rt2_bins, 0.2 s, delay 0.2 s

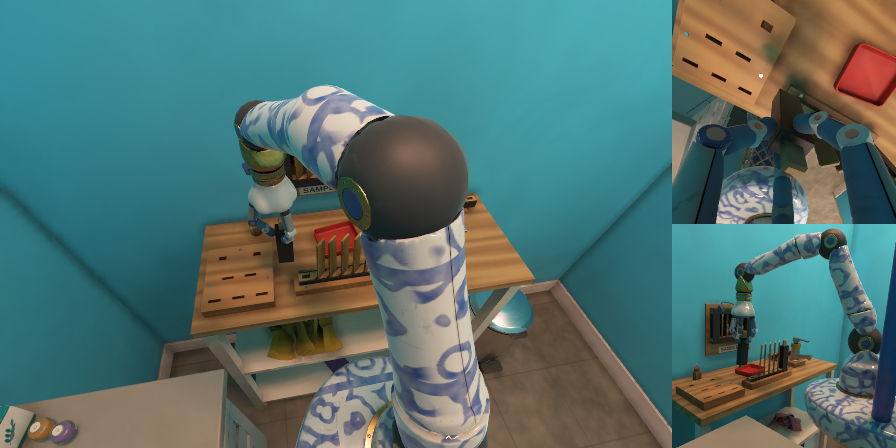R 475 176 198, 0 1 -100, -2 -100 -1, 23, tips 0 -16 145, 18 9 146, -20 9 146. Base. Camera 17 136 708, 66 -12 -74, -18 -98 0

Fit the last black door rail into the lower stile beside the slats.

0 123 122 121 128 128 128 241 128 128 128 128 128 128 128 128 128 128 128 128
